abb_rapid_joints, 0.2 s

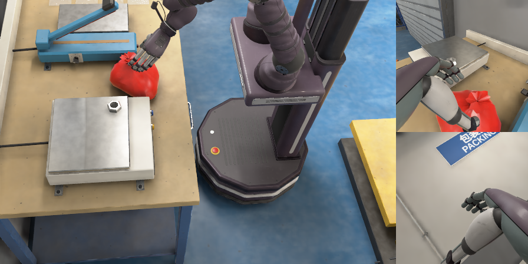R joints -95 61 -122 115 -35 -40 145, 582 -128 1541, 79 61 4, 55 -74 39, 114, tips 15 -24 137, 21 109 141, 4 109 141, -13 110 136, -28 111 118. L joints -34 28 -8 111 97 -50 -19, 598 61 999, 53 -24 -81, -41 -91 0, 89, tips 15 7 139, 21 -96 140, 4 -98 141, -13 -99 136, -28 -97 121. Torso joints 527. Camera 593 1249 2236, -12 -55 -83, -99 11 8
T_ROB_R: MoveAbsJ [-95.1,60.6,-122.4,115.3,-34.5,-40.4,145.0], vmax, fine, tool0;
T_ROB_R: g_MoveTo 114.2;
T_ROB_R: Set_thumb [15.1,-24.4,137.4];
T_ROB_R: Set_index [21.0,109.2,140.6];
T_ROB_R: Set_middle [4.0,109.5,140.5];
T_ROB_R: Set_ring [-12.5,110.0,135.9];
T_ROB_R: Set_little [-28.1,111.1,118.1];
T_ROB_L: MoveAbsJ [-33.7,28.3,-8.3,111.2,96.6,-50.1,-19.0], vmax, fine, tool0;
T_ROB_L: g_MoveTo 88.6;
T_ROB_L: Set_thumb [15.2,6.6,139.2];
T_ROB_L: Set_index [20.8,-96.4,140.3];
T_ROB_L: Set_middle [4.1,-97.6,140.6];
T_ROB_L: Set_ring [-12.7,-98.7,136.2];
T_ROB_L: Set_little [-27.8,-97.3,121.1];
Set_torso [526.7];

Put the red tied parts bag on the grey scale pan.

T_ROB_R: MoveAbsJ [-95.1,60.7,-122.4,115.5,-34.4,-40.5,144.9], vmax, fine, tool0;
T_ROB_L: MoveAbsJ [-34.0,34.2,-10.0,107.8,94.9,-48.1,-15.7], vmax, fine, tool0;
T_ROB_L: g_MoveTo 82.1;
T_ROB_L: Set_thumb [15.3,5.6,139.2];
T_ROB_L: Set_index [20.8,-90.4,140.3];
T_ROB_L: Set_middle [4.1,-92.6,140.6];
T_ROB_L: Set_ring [-12.7,-94.7,136.2];
T_ROB_L: Set_little [-27.8,-93.3,121.1];
